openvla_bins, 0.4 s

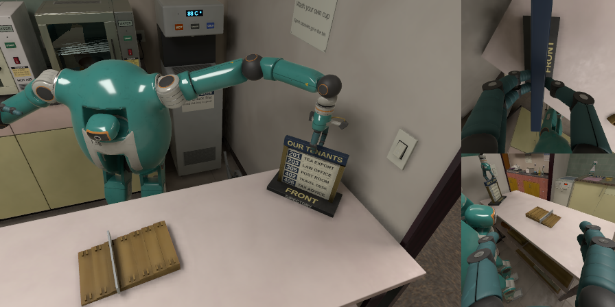R -753 -101 941, 83 53 -14, -45 50 -74, 126, tips 0 -75 146, 12 74 147, -12 74 147. L 303 -22 1053, 0 79 62, -53 52 -67, 15, tips 0 16 144, 12 -16 146, -12 -16 146. Base. Camera 842, 4 -79 -61

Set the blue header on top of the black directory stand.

128 128 128 128 128 128 255 128 128 128 128 128 128 128 128 128 129 131 129 130 125 131 0 128 128 128 128 128 128 128 128 128 128 128 128
